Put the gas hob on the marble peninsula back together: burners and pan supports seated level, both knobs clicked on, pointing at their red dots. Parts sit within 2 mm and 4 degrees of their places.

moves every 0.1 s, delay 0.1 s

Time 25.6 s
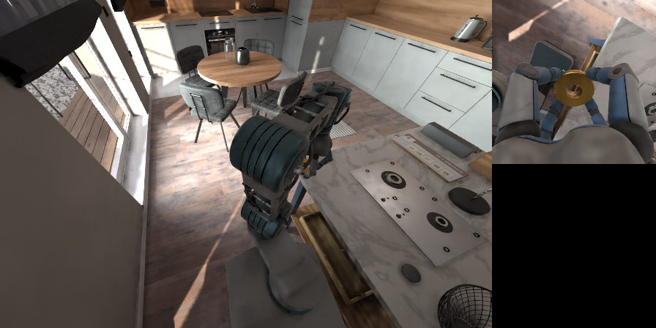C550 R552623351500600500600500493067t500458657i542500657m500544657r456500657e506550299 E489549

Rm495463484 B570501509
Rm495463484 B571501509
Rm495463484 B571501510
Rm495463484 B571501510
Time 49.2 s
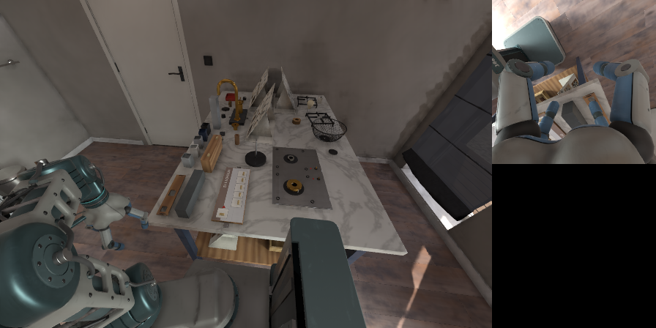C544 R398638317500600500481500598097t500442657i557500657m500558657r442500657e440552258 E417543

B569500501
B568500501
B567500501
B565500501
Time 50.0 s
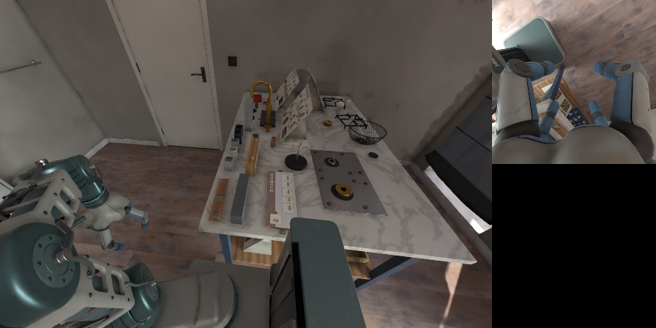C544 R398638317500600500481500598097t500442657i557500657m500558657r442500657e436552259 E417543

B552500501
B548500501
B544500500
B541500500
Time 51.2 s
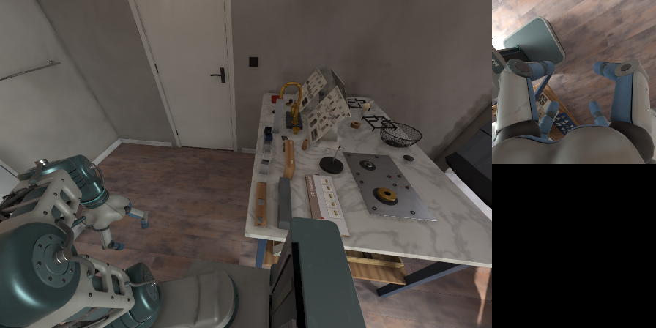C544 R398638317500600500481500598097t500442657i557500657m500558657r442500657e437552259 E417543

hold
hold
hold
hold
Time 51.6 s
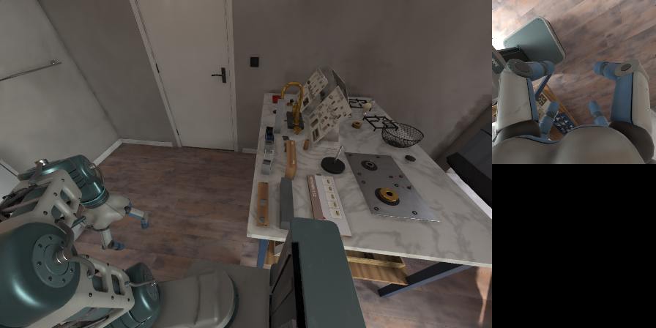C544 R398638317500600500481500598097t500442657i557500657m500558657r442500657e436552259 E417543

hold
hold
B502500495
B505500488
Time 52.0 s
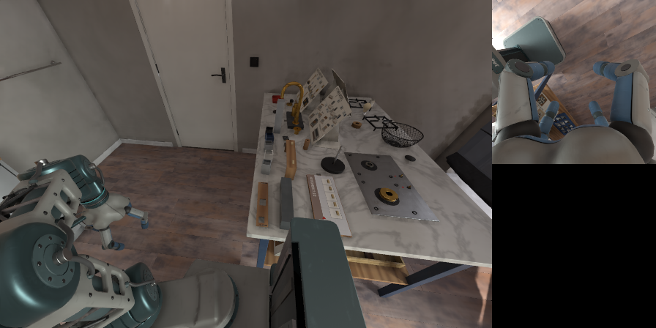C544 R397637317500600500481500598097t500442657i557500657m500558657r442500657e436552259 E417543

B508500481
B510500475
B513500468
R500500501 B516499462
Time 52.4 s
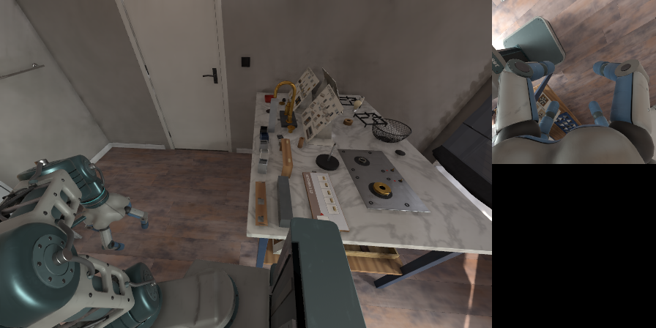C544 R397637317500600500481500598097t500442657i557500657m500558657r442500657e436552259 E417543

B518499457
B520499452
B522499447
B524499442
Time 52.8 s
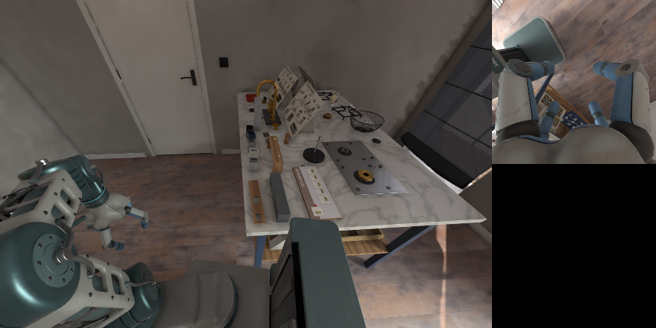C544 R398637317500600500481500598097t500442657i557500657m500558657r442500657e438552258 E417543

B526498437
B528498432
R500500501 B529498430
B531498428
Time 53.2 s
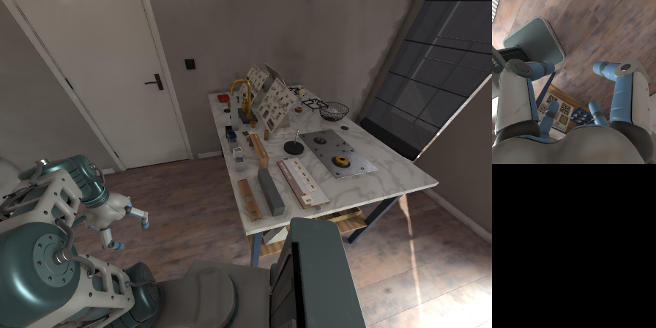C544 R398638317500600500481500598097t500442657i557500657m500558657r442500657e436552259 E417543

B532498425
B532498422
B533497420
B534497419
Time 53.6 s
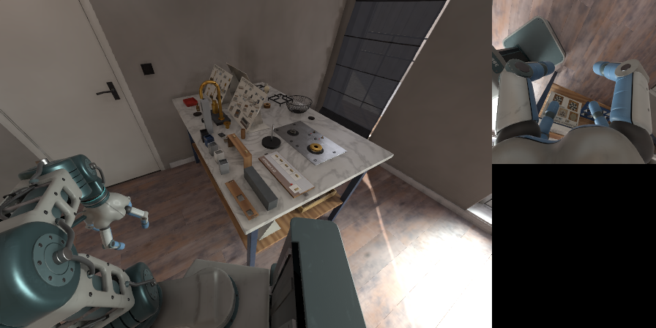C544 R398638317500600500481500598097t500442657i557500657m500558657r442500657e438552257 E417543

B534497420
B533497420
B533497420
B533497422
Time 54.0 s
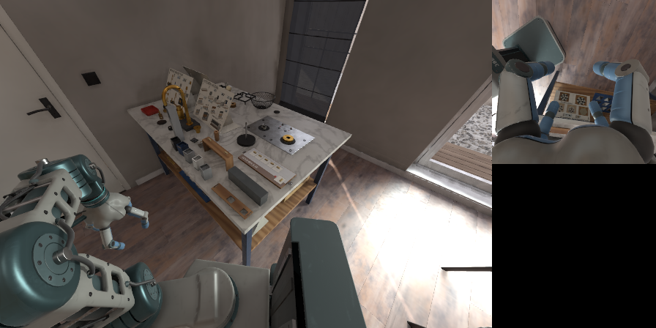C544 R398638317500600500481500598097t500442657i557500657m500558657r442500657e438552257 E417543

B533497424
B531497426
B530497429
B529498433
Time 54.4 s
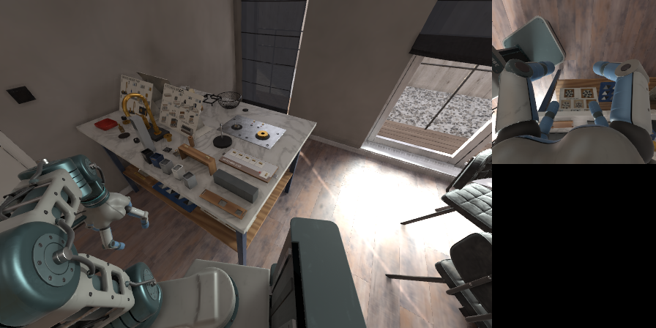C544 R398638317500600500481500598097t500442657i557500657m500558657r442500657e436552259 E417543

B527498437
B525498439
B524498443
B522498449
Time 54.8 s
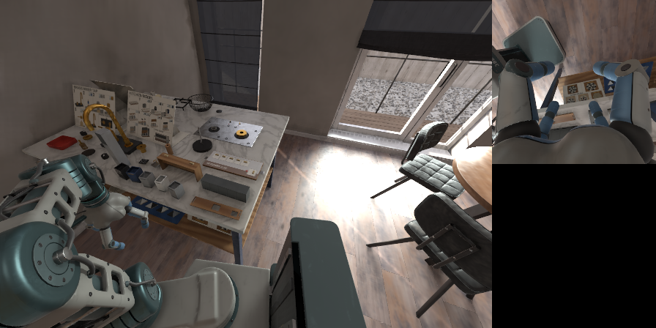C544 R398638317500600500481500598097t500442657i557500657m500558657r442500657e438552258 E417543

B519498454
B516498459
B514499465
R500500499 B512499471
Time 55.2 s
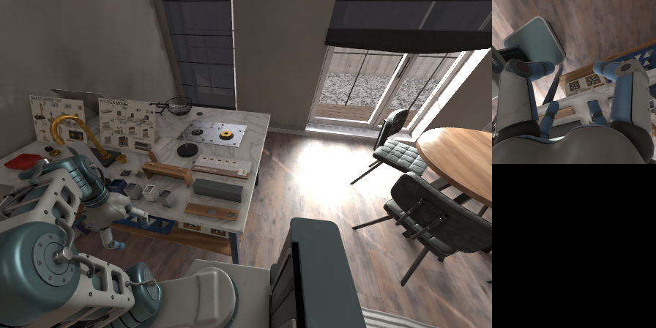C544 R398638317500600500481500598097t500442657i557500657m500558657r442500657e437552258 E417543

B509499477
B507499483
B504499489
hold
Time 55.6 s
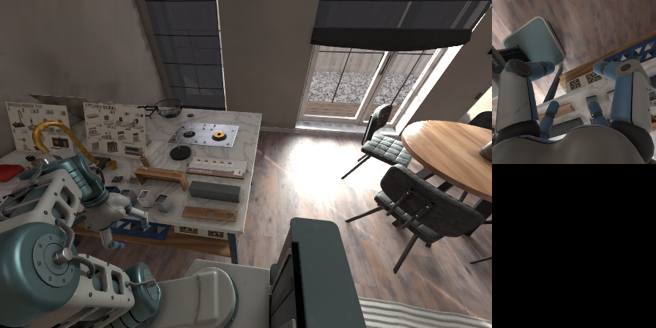C544 R398638317500600500481500598097t500442657i557500657m500558657r442500657e437552259 E417543

hold
hold
hold
B501500500
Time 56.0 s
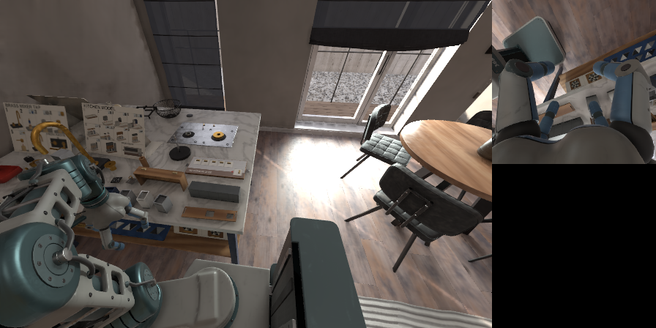C544 R398638317500600500481500598097t500442657i557500657m500558657r442500657e436552259 E417543

B504500501
B511500501
B518500501
B525500504
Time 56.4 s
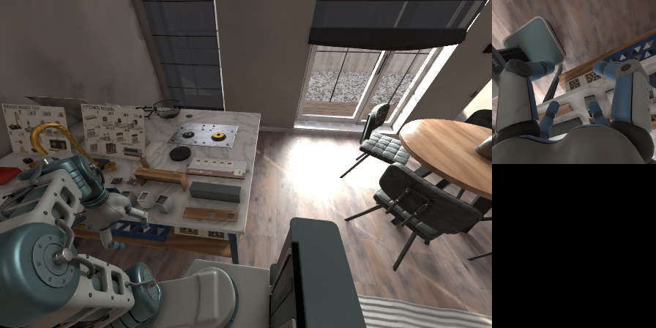C544 R398638317499600500481500598097t500442657i557500657m500558657r442500657e436552259 E417543

B532500505
B539501506
B545501506
B550501504
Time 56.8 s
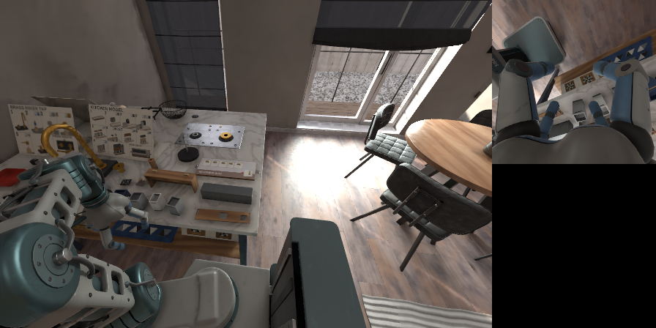C544 R398638317499600500481500598097t500442657i557500657m500558657r442500657e439552259 E417543

B554501502
B559501502
B563501501
B566501500
